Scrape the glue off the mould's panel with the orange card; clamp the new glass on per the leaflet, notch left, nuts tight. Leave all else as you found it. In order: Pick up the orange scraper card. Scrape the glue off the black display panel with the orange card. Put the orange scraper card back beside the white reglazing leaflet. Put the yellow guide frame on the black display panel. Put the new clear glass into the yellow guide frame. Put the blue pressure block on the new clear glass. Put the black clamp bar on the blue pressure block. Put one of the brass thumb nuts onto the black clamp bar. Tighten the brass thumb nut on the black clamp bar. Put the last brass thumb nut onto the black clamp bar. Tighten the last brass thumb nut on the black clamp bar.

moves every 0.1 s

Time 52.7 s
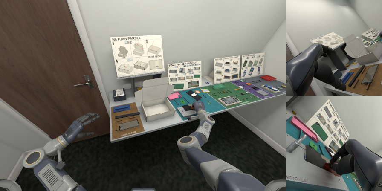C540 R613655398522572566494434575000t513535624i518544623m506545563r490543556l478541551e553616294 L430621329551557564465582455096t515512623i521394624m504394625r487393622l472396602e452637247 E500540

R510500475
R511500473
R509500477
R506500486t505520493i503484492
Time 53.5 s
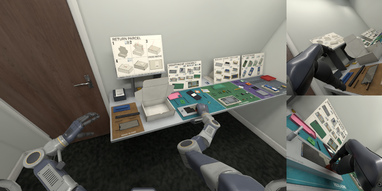C540 R617655394522572566494434575000t510536624i518542622m506545563r490543556l478541551e554618292 L430621329551557564465582455096t515512623i521394624m504394625r487393622l472396602e452637247 E500540

R496499521
R497499513
R502499497t510519493i503485491
R507500483e496504496
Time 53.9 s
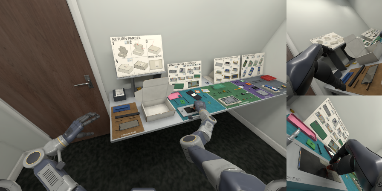C540 R616655399522572566494434575000t510537624i518542622m506545563r490543556l478541551e556615294 L430621329551557564465582455096t515512623i521394624m504394625r487393622l472396602e452637247 E500540

R510500475i503487492
R511500473
R509500478
R506500486
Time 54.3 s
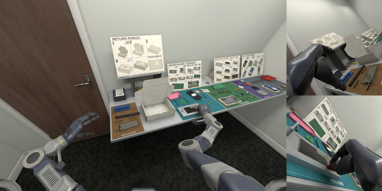C540 R620656389523572566494434575000t510537624i518543622m506545563r490543556l478541551e554619291 L430621329551557564465582455096t515512623i521394624m504394625r487393622l472396602e452637247 E500540

R501499501
R497499516t511518494i503486493
R496499525
R496499525i503485492
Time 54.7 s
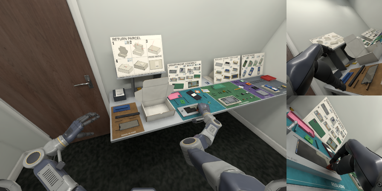C540 R620656395522572566494434575000t511537624i518543622m506545563r490543556l478541551e557616294 L430621329551557564465582455096t515512623i521394624m504394625r487393622l472396602e452637247 E500540

R497499515
hold
Rt512520493i503486492
hold
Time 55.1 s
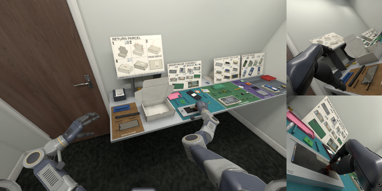C540 R619655399522572566494434575000t511536624i518542622m506545563r490543556l478541551e559614295 L430621329551557564465582455096t515512623i521394624m504394625r487393622l472396602e452637247 E500540

R499500500
R499500505
R499500507
R501500497
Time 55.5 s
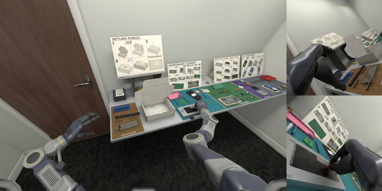C540 R619656401522572566494434575000t511536624i518542622m506545563r490543556l478541551e560613296 L430621329551557564465582455096t515512623i521394624m504394625r487393622l472396602e452637247 E500540

R505499484
R507500475
R508500472t513519493
R506500477
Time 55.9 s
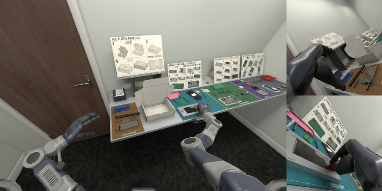C540 R621655392523572566494434575000t511536624i518542622m506545563r490543556l478541551e557617292 L430621329551557564465582455096t515512623i521394624m504394625r487393622l472396602e452637247 E500540

R504500485
R500499501
R495499515
R492499523
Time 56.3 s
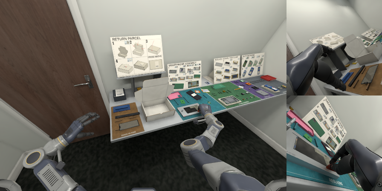C540 R621656392522572566494434575000t511536624i518542622m506545563r490543556l478541551e557617292 L430621329551557564465582455096t515512623i521394624m504394625r487393622l472396602e452637247 E500540

R492499525
R494499520
R496499511
R501499496
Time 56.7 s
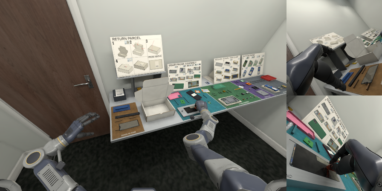C540 R619656401522572566494434575000t511536624i518542622m506545563r490543556l478541551e560613296 L430621329551557564465582455096t515512623i521394624m504394625r487393622l472396602e452637247 E500540

R504499483e494505496
R507499475
R507500473
R506500478
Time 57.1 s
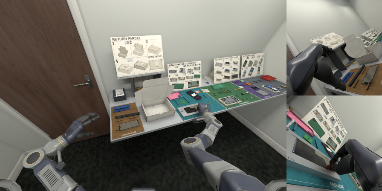C540 R621656392523572566494434575000t511536624i518542622m506545563r490543556l478541551e557617292 L430622329551557564465582455096t515512623i521394624m504394625r487393622l472396602e452637247 E500540

R504499484
R502492492
R502484496
R506474495
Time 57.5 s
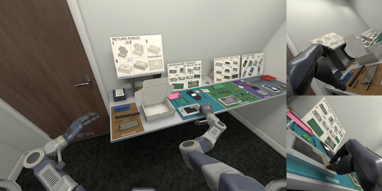C540 R623652388522572566494434575000t511536624i518542622m506545563r490543556l478541551e555619290 L430622329551557564465582455096t515512623i521394624m504394625r487393622l472396602e452637247 E500540

R512468490
R516463487
R517465487e505494507
R510478491
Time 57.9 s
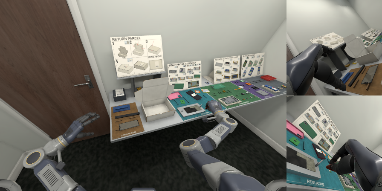C540 R629638383523572566494434575000t511536624i518542622m506545563r490543556l478541551e556618292 L430621329551557564465582455096t515512623i521394624m504394625r487393622l472396602e452637247 E500540

R503492497
hold
hold
B501499500
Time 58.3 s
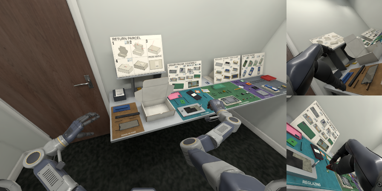C540 R630636383522572566494434575000t511536624i518542622m506545563r490543556l478541551e557617292 L430621329551557564465582455096t515512623i521394624m504394625r487393622l472396602e452637247 E500540

B505493501
B513481502
Rt514520493i503487493 B522469504
B529461505
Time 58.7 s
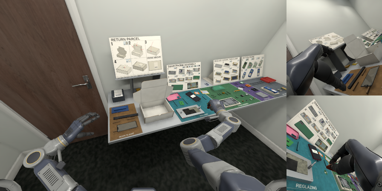C540 R631635384523572566494434574000t511536624i518542622m506545563r490543556l478541551e559617294 L431622330551557565465582455096t515512623i521394624m504394625r487393622l472396602e454637249 E500540

B532457505
B531458505
B526464504
B519473503
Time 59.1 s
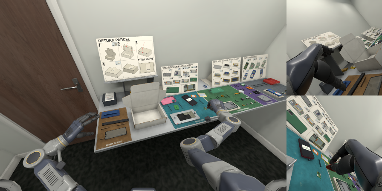C540 R629637382522572565495434575000t511536624i518542622m506545563r490543556l478541551e555617291 L429621328551558564464582455096t515512623i521394624m504394625r487393622l472396602e450637246 E500540

B510486502
hold
hold
hold
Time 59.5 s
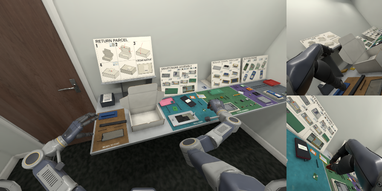C540 R629636382522572566494434575000t511536624i518542622m506545563r490543556l478541551e556618292 L429621328551557565465582455096t515512623i521394624m504394625r487393622l472396602e452637247 E500540

hold
hold
hold
hold
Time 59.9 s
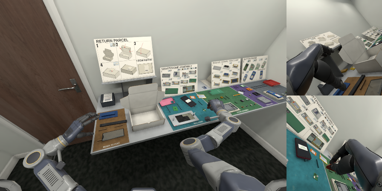C540 R630636383522572566494434575000t511536624i518542622m506545563r490543556l478541551e556617292 L430621329551557564465582455096t515512623i521394624m504394625r487393622l472396602e451637247 E500540

hold
hold
R499497499
R499489499501504504500
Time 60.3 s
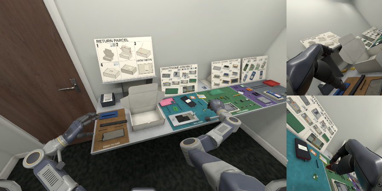C540 R630636383522572566494434575000t511536624i518542622m506545563r490543556l478541551e557617292 L430621329551557564465582455096t515512623i521394624m504394625r487393622l472396602e452637247 E500540

R498480499502508508500
R496481499502510510500
R495488498503512511500
R495499498504513511500
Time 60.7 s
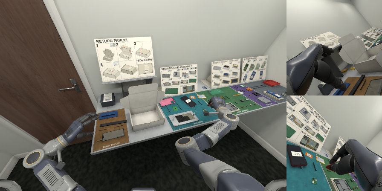C540 R629629382522573565515432572000t511536624i518542622m506545563r490543556l478541551e550617293 L430621329551557564465582455096t515512623i521394624m504394625r487393622l472396602e452637247 E500540

R495510498504513512500
R496520498504512512500
R496527498505512511500e485502495
R495532499505513511500
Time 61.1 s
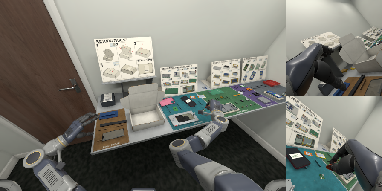C540 R627637382521572566540432562000t511536624i518542622m506545563r490543556l478541551e543618291 L430621329551557564465582455096t515512623i521394624m504394625r487393622l472396602e452637247 E500540

R495534499505512511500
R496529498504510509500
R498521498503508506500
R498511499502504503500
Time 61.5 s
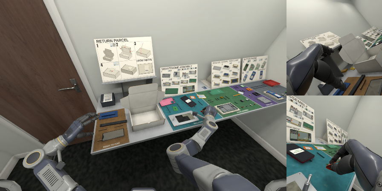C540 R625649382522571567558435550000t511536624i518542622m506545563r490543556l478541551e540621287 L430621329551557564465582455096t515512623i521394624m504394625r487393622l472396602e452637247 E500540

hold
R500499499
hold
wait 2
R500508499
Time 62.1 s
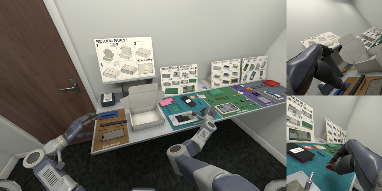C540 R625650382522571567559435549000t511536624i518542622m506545563r490543556l478541551e541621286 L430621329551557564465582455096t515512623i521394624m504394625r487393622l472396602e452637247 E500540

R500516499
R501517499
R501512499
R500509499
